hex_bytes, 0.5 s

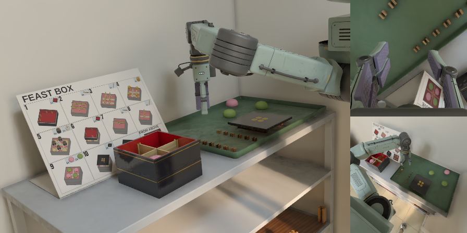R 62 335 1254, 0 100 -1, 0 -1 -100, 60. Base. Camera 458, -3 28 96, 100 10 0

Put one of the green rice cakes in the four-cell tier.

A832A387F8108067FE7FE800800800
